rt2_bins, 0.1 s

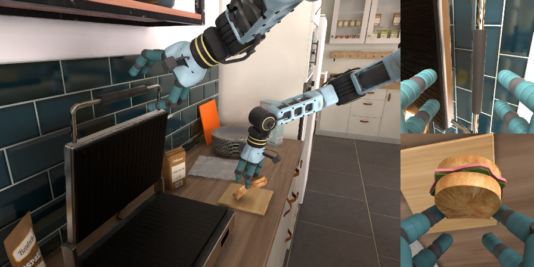R 513 -249 97, 19 -4 -98, 20 98 0, 40, tips 18 -27 131, 19 30 132, -19 24 131, -19 -24 131. L 656 100 452, 87 -5 -49, 49 -2 87, 61, tips 19 39 131, 19 -39 131, -19 -39 131, -19 38 131. Camera 342 596 540, 36 -88 -31, -93 -37 -1

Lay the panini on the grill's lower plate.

0 123 129 120 127 124 128 198 128 128 128 128 128 128 128 128 128 128 128 128 128 128 128 128 128 128 114 128 128 128 128 128 128 128 128 128 128 128 128
